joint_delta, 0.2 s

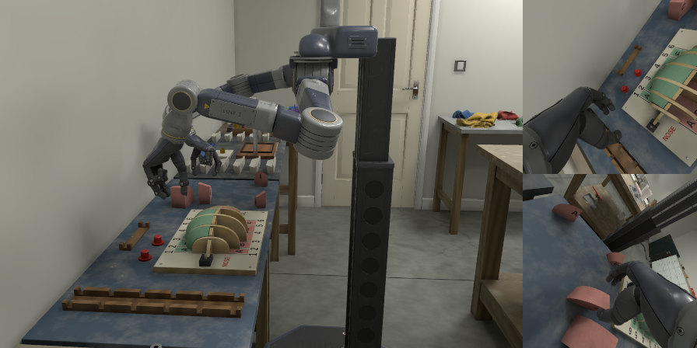R joints 18 76 -99 54 114 -99 -149, 458 -97 90, -1 22 -97, -100 0 1, 55, tips 15 12 125, 24 82 125, 6 82 126, -10 40 66, -21 39 59. L joints 88 74 -75 89 82 -83 -22, 413 460 202, -24 8 -97, -91 33 26, 40, tips 15 -19 125, 24 -74 126, 6 -74 126, -10 -40 66, -21 -39 60. Torso joints 681. Base. Camera 101 1523 553, 9 -96 -27, -100 -9 -1

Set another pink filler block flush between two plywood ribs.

R491500496490494489448501t500500500i500500500m500500500r500500500l500500500 L500500500500500500500499t500500500i500500500m500500500r500500500l500500500 B500500500
